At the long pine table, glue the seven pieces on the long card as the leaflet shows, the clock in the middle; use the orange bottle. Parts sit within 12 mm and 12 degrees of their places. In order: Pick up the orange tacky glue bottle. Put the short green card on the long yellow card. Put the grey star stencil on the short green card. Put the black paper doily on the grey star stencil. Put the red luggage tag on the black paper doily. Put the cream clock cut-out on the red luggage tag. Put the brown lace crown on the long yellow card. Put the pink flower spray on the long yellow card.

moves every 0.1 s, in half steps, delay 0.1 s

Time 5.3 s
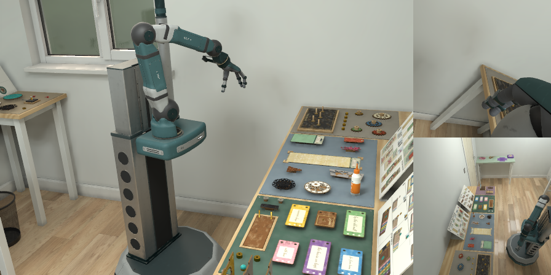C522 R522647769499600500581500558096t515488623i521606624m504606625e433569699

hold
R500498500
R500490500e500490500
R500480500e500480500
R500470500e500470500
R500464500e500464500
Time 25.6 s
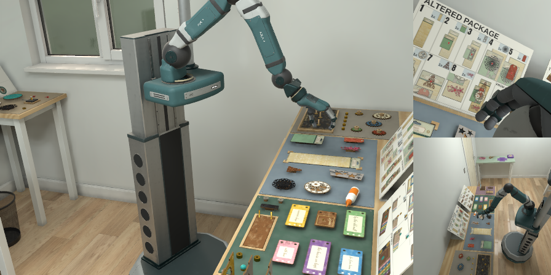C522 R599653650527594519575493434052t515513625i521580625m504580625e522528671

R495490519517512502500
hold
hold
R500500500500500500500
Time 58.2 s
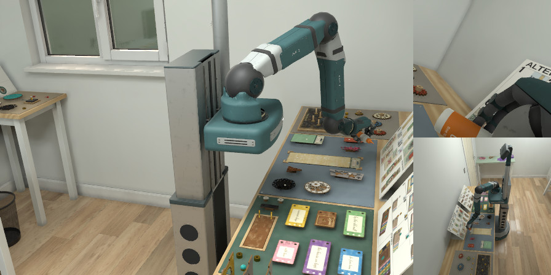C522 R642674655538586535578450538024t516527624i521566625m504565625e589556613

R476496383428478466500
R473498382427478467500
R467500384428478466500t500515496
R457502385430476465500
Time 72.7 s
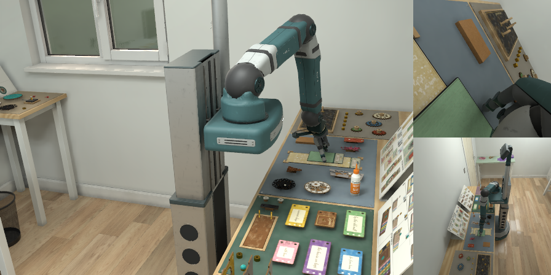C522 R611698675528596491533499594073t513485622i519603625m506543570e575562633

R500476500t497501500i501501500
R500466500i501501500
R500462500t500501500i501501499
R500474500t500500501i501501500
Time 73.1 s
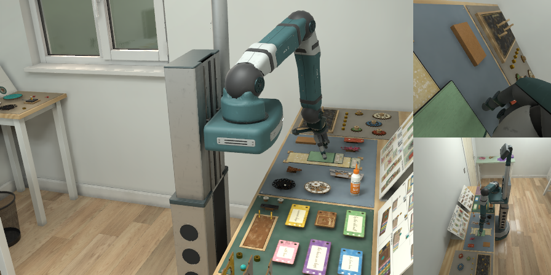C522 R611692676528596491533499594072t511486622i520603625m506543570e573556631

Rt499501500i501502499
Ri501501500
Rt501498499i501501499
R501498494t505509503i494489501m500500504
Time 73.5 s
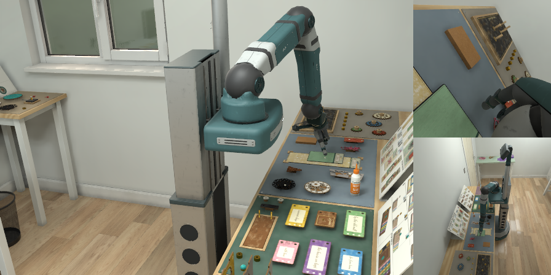C522 R611690676528596491533499594073t510487622i521605624m506543570e573555631

R505494468500502497500t505515503i494483501
R510492440499504493500i495485501
R514490413498506491500t502511501i499494500
R518486400497508490500t501506500i500497500
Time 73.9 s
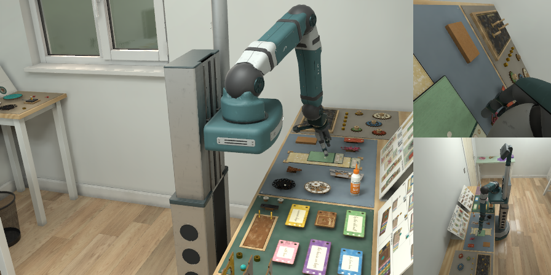C522 R612689667530595491535498594052t515499625i515589625m506543574e576552627

R521486393495508488500
R521486393494508489500t500501498
R519488397495510491500t499496500i500497500m500500499
R518490405495510491500t500498500i500497500m500500498
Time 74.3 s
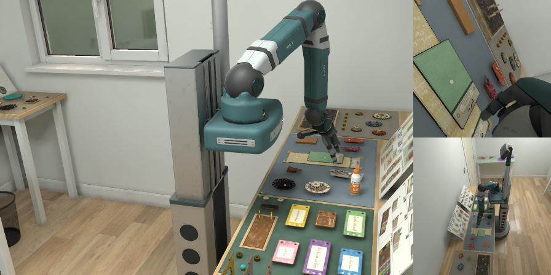C522 R616686646537592486540498592046t516504625i515587625m506543574e582549618

R516490422496508493500t500502500i500498500m500500499
R514492442495506494500i500499500m500500499
R509496467497504497500m500500499
Ri500502500m500500501
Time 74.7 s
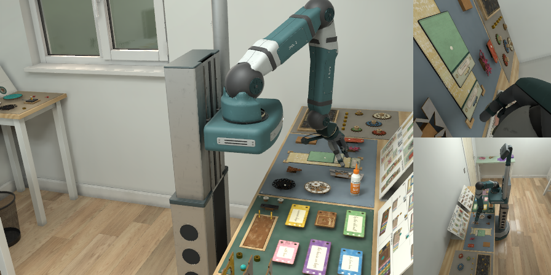C522 R619684631540590481545498589044t516505625i515585625m506544573e585547612

R502500496m500500502
hold
Ri500501500
hold
R499510498
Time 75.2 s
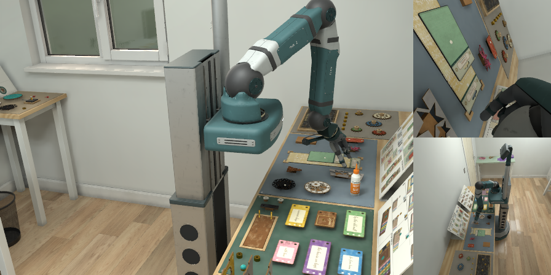C522 R619684630540590481546498589044t516506625i515587625m506544574e585547611

R499528498
R499540498
R499542498
R499538498
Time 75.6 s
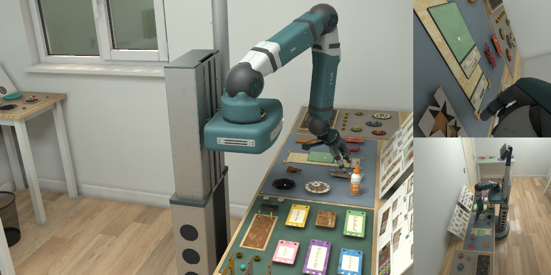C522 R619691630540590481546498589044t516506625i515587625m506544574e588554613

R499532498
R500526500
R500520500
R500514500
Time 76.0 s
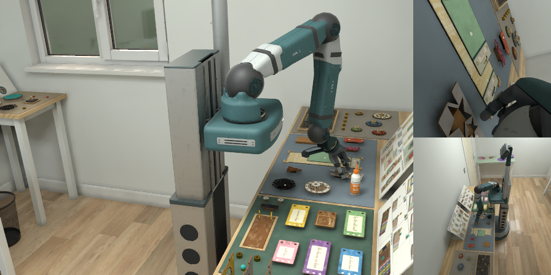C522 R619697630540590481546498589044t516506625i515587625m506544574e590560614

hold
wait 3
R500498500
hold
R499498498
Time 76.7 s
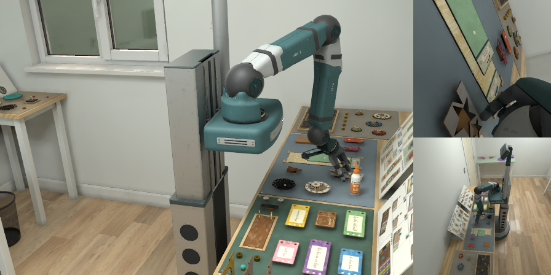C522 R619697630540589481546498589044t516506625i515587625m506544574e590561615

hold
hold
Rt500503500i500495500
hold
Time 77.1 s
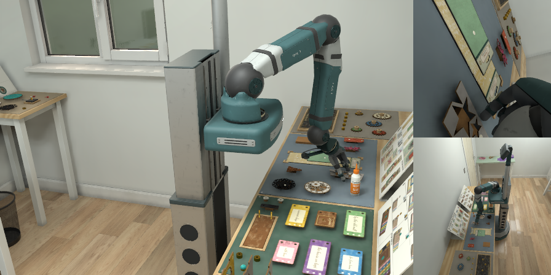C522 R619697630540590481546498589044t516506625i515586625m506544574e590561614

Ri500495500
Rt500503500i500495500
Ri500495500
Rt500503500i500495500
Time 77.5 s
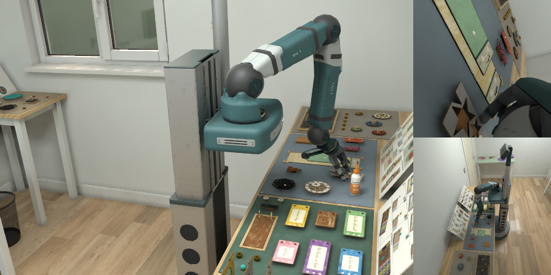C522 R619697630540589481546498589037t516510625i515579625m506544574e590561614

Rt500503500i500495500
Rt500503500i500495500
Rt500499500i499500500
R500500500t500502500i500498500m500500499
Rm500500498
Rt500503500i501497500m500500497
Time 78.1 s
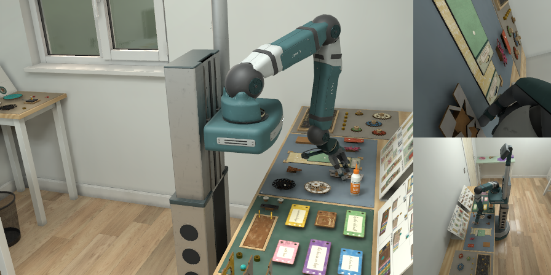C522 R619697630540590481546498589033t515511625i515576626m506544572e590561615

Rt500503500m500500497
Rt500504500i500497500
hold
R500498500
R500484500
R498470507501500502500
R493462526503498503500
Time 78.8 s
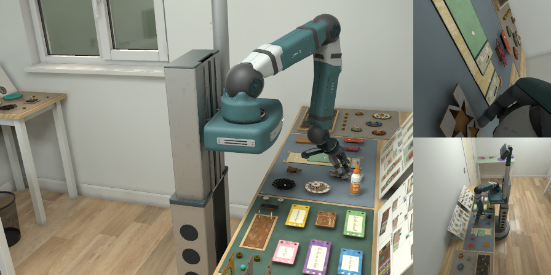C522 R619695630540590481546498589033t515512625i515575626m506544571e589558614

R488466551502494506500
R481478578505492509500t500503499i500496499
R477492591506490511500t500503499i500496499
R475498596506490511500t500505500i500495500m500500504
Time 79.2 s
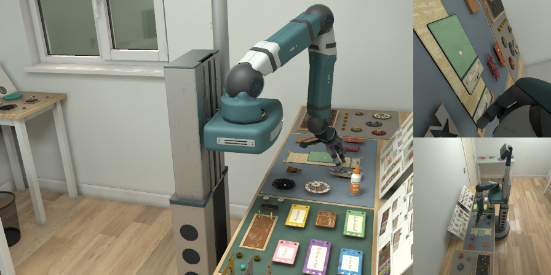C522 R616690642537592485542498591027t515516624i515572625m506543571e582552620

R481500568504494507500t500505500
Ri500497500
R495500507t500504500i500495500
Rt500504500i500495500
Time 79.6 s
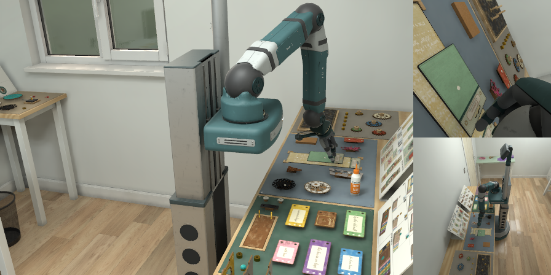C522 R613690653533594488539498592020t516521624i515568625m506543574e579552623

R502498499t500497500i500507500
R502492499t500484500i500522500
R502486499t499484500
R499480498
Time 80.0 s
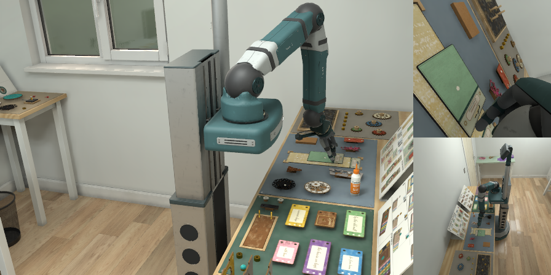C522 R613689653533594488539498592031t516514625i515578626m506544575e579551623

R500478500
R500484500t500498500
hold
hold
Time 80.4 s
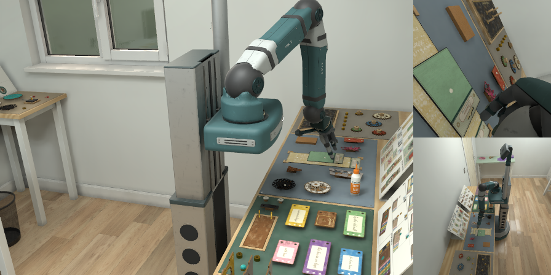C522 R613685653533594488539498592044t515506624i515587626m506544575e577548622

hold
R510498471499504498500
R517496442497508497500
R523494424498510494500
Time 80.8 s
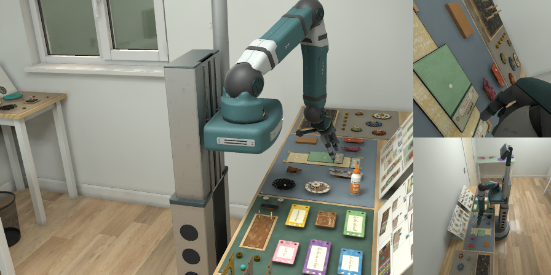C522 R615685648534593487541498591044t515506624i515587626m506544575e579547619

R523494421496510493500
R522496433496510495500
R517498448497508497500
R510498468
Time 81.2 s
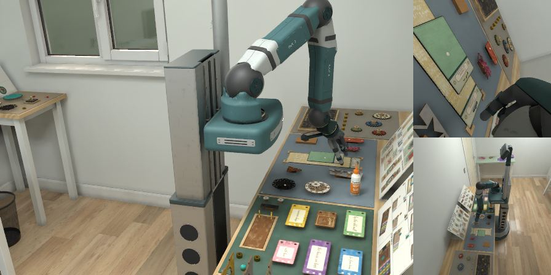C522 R619684634536592483547498588044t515506624i515587626m506544575e584547613

R504498486499502498500
hold
R502500499
hold
hold
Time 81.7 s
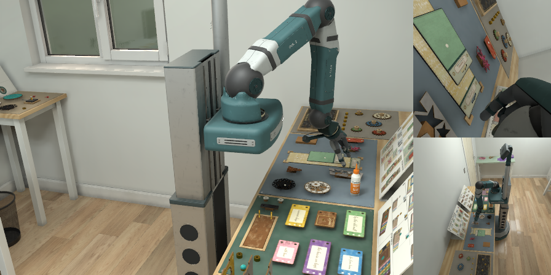C522 R619684633537591482548498588044t515506624i515587626m506544575e584546612

R499520498499498498500
R496538498497496497500
R496544498
R496540498499498498500
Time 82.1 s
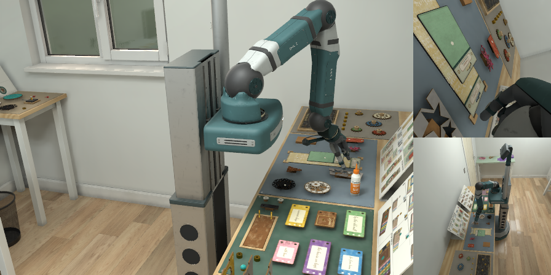C522 R619689632538591481546499589044t515506624i515587626m506544575e587552614

R497536497
R499530498
R500522500
R498516501
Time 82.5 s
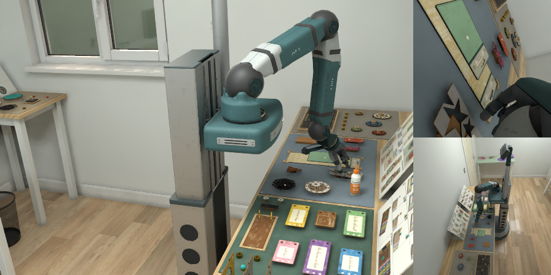C522 R619696632538590481546499589044t515506624i515587626m506544575e589559615

R497510500
R500504500
hold
hold
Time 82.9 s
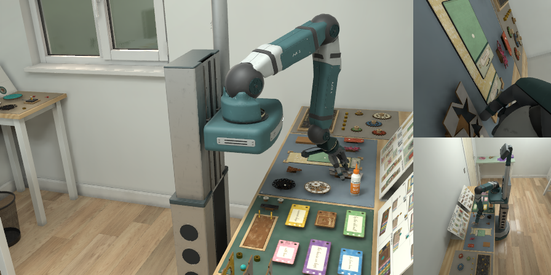C522 R619698632538590481546499589044t515506624i515587626m506544575e590560615

Rt500505500i500495500
hold
hold
Rt500504500i500495500
Rt500504500i500495500
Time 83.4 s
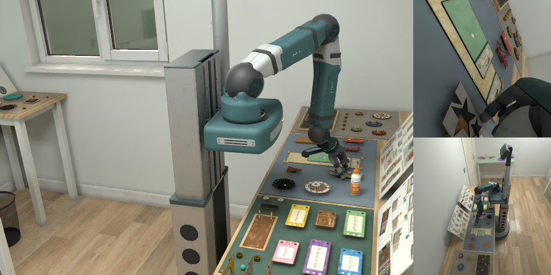C522 R619697632538590481546499589037t515510624i515582626m506544575e590560615

Ri500495500
Rt500504500i499495500
Rt501500500i500499500
Rt500502500i500498500m500500498
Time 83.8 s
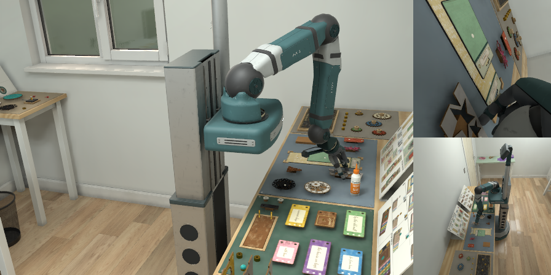C522 R619697632538590481546499589032t515513624i515578626m506544575e590560615

Rt500503500i500497500m500500497
hold
Rm500500498
hold
R500496500m500500499
R498482501
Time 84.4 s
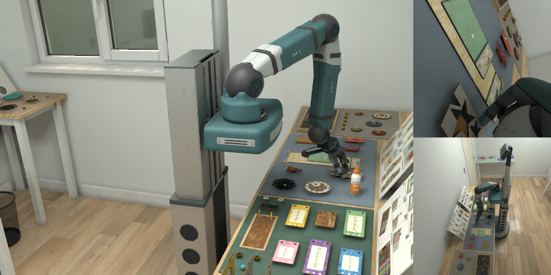C522 R619697632538590481546499589032t515513625i515577626m506544571e589560615

R496466508500498500500
R488462536503494503500
R482468566505492506500
R475482590505490509500
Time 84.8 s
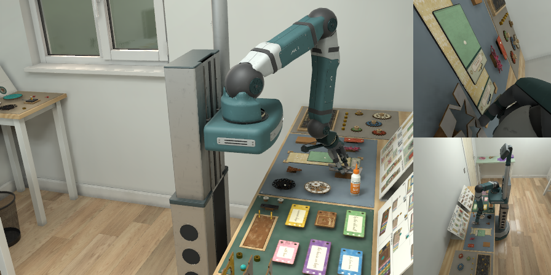C522 R617691637538591483544498590032t515513625i515577626m506544571e585553618

R473494600506490511500
R472500601505490512500
R472502592503492510500
R475502583505494509500
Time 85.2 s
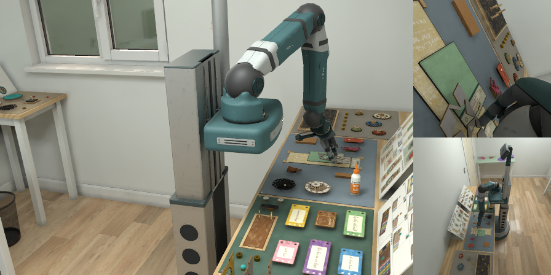C522 R612690657532594489537499593032t515513625i515577626m506544571e577553626

R477506570504496507500
R482518551502496506500
R488530533
R493530516
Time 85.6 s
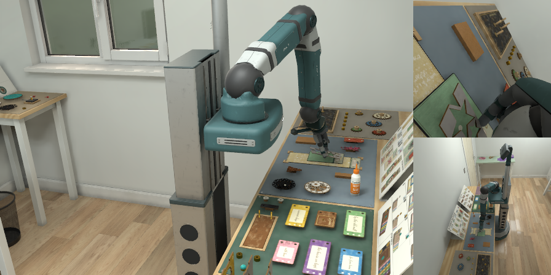C522 R608693670528596491534499594032t515513625i515577626m506544571e574557631

R496522508
R497512503
R498504501500500500500
hold
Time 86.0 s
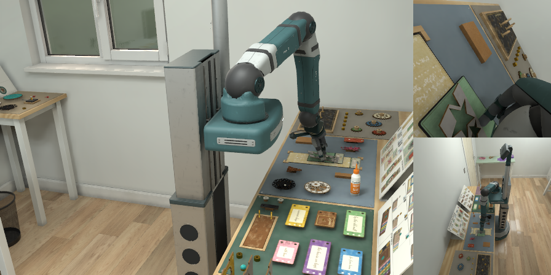C522 R608697671527596492534498594032t515513625i515577626m506544571e574560632

hold
Rt499502500
Rt500501500i500499500
Rt500499500i500501500
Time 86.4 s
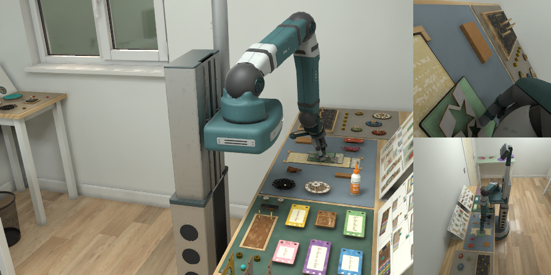C522 R608697671527596492534498594032t514513625i515577626m506544571e574560632

Rt500497500i500504500
Rt500495500i500506500
Rt500494500i500508500m500500502
Rt501498500i501505500
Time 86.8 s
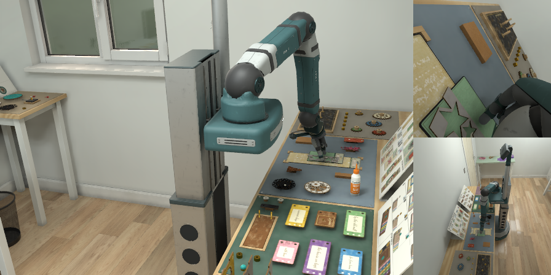C522 R608697671527596492534498594039t514509625i515583626m506544571e574560632

Rm500500503
Ri500500499
hold
R500496500
R500484500
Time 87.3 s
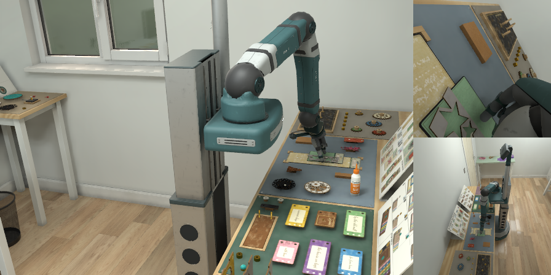C522 R608697671527596492534498594041t515509625i515585625m506544574e574560632

R499468498
R495450494501502502500
R490434488503504503500
R486420480502506506500
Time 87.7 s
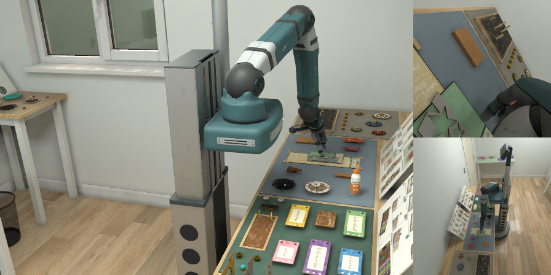C522 R606687670526596492536498593041t515509625i515585625m506544574e572550629

R481414474501508507500
R480416472502510509500
R481420474502510509500
R484432477501508507500
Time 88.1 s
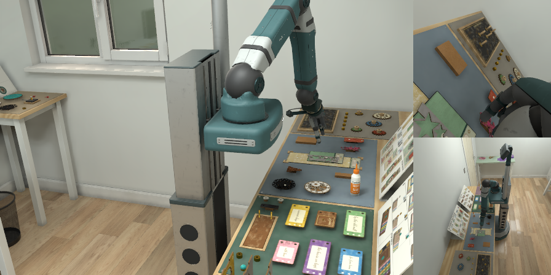C522 R602669665521598492542498591041t515509625i515585625m506544574e565534621

R488446482502506506500
R494470489
R497490497500502503500
hold
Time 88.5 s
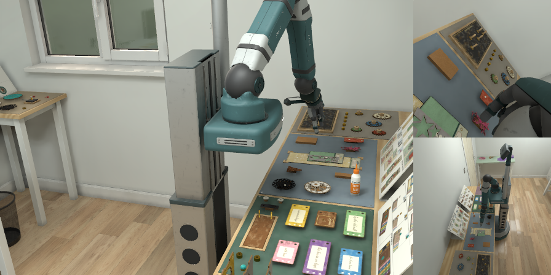C522 R600662663518598492545499589041t515509625i515585625m506544574e561527616

R501500502500500500500
hold
B499500495
B498500487
B497500477
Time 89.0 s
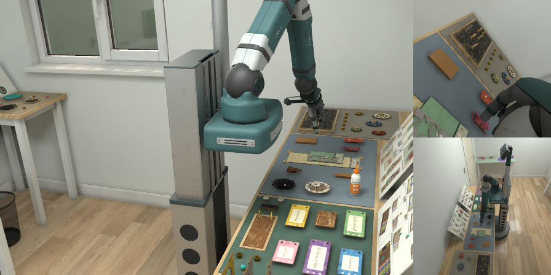C522 R601662662518598492545499589041t515509625i515585625m506544574e562527616

R500500497 B495500468
B493500458
B492500449
R502500499 B491500442
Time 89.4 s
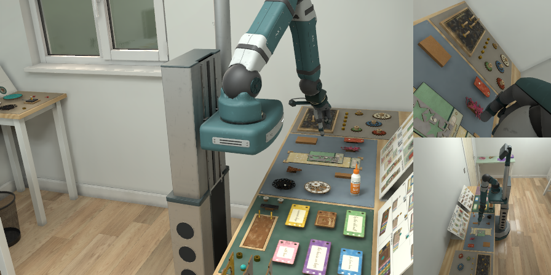C522 R607662653517598490554499584041t515509625i515585625m506544574e564527610

B490501436
B489501430
B488501425
B487501421
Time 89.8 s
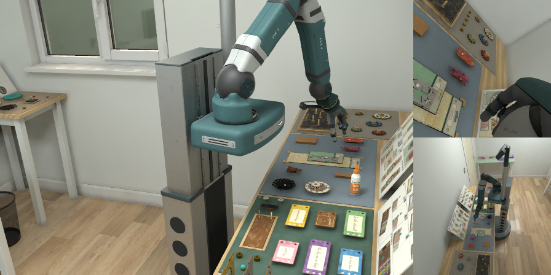C522 R616662634515598487569499572041t515509625i515585625m506544574e565528600

B487501417
B487501416
B487501415
R499500498 B487501415
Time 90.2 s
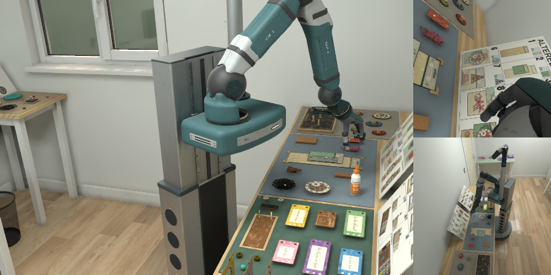C522 R622662609511598484584499554041t515509625i515585625m506544574e565528588

B487501417
B487501420
B488501423
B488501427
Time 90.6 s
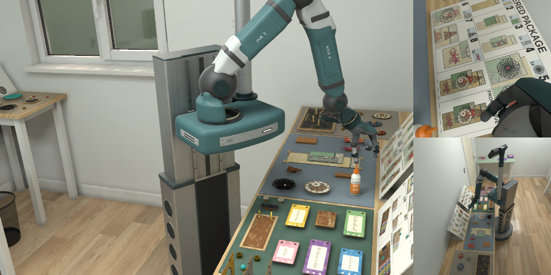C522 R622662583507598482595499532041t515509625i515585625m506544574e561528577

B489501434
B491501441
R500498500 B492501449
B493500457
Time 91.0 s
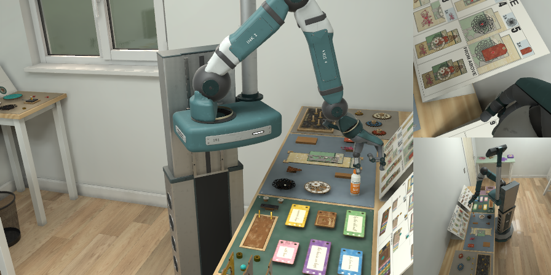C522 R617662564504598481599499514041t515509625i515585625m506544574e557527569

R500500500 B494500466
B496500475
R500500500 B498500484
R501500502 B499500493
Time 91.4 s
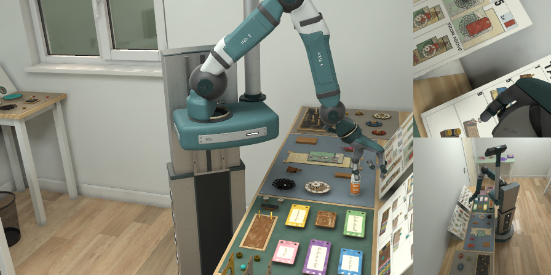C522 R614662555502598481600499504041t515509625i515585625m506544574e554527566

B496500497
B491500498
B485500496
B478500493
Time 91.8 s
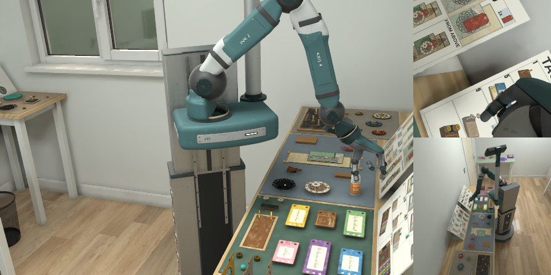C522 R613662556502598481600499503041t515509625i515585625m506544574e554528569

B471501490
B465501489
B460501489
B455501488
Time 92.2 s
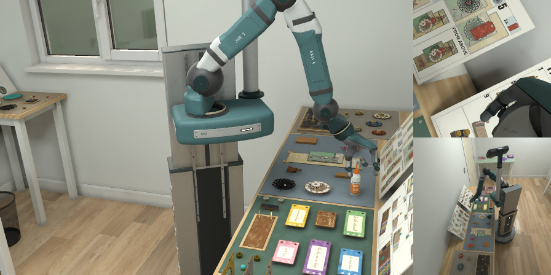C522 R610662565501598481600499500041t515509625i515585625m506544574e550528580

B449501485
B444501483
B440501481
B436501480
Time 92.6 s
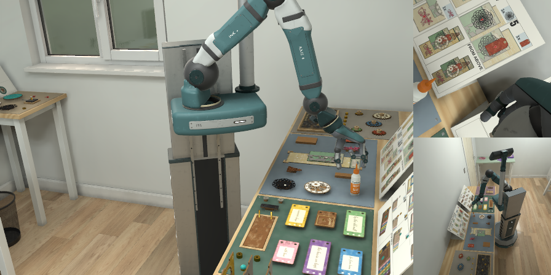C522 R605662581500598481600499496041t515509625i515585625m506544574e546528600

R499500498 B433501479
B430502478
B427502477
B425502478
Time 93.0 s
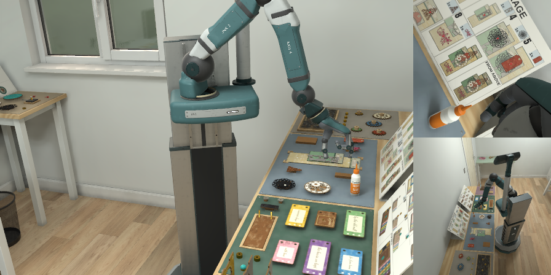C522 R599662602499598481599499489041t515509625i515585625m506544574e542528626

B425501478
B424502477
B425502476
B424502477
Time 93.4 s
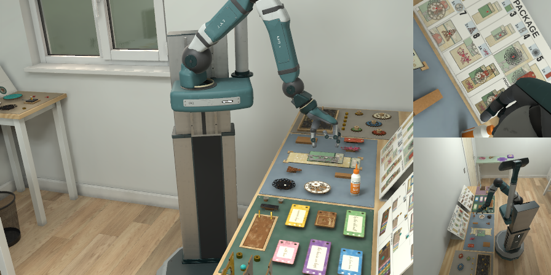C522 R595662626498598481598499482041t515509625i515585625m506544574e539528653

B426501478
B427502478
B430502477
B433501480
